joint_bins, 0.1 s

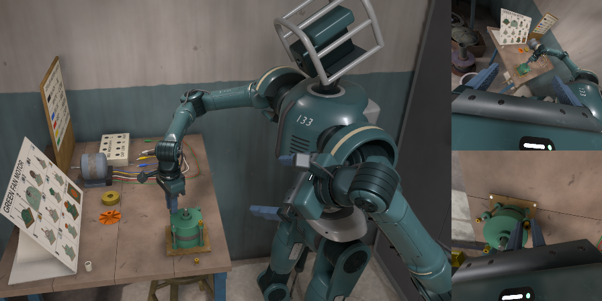R joints 70 40 -83 103 -106 87 49, 441 -159 108, 0 0 -100, 22 -97 0, 18. L joints 14 75 37 107 -47 90 -2, 346 343 505, 39 -81 -43, -72 -56 40, 110. Torso joints 495. Base. Camera 653 940 973, -29 -81 -51, -94 34 0

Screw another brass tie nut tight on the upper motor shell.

130 128 125 128 129 126 85 42 128 128 128 128 128 128 128 255 128 128 128 128
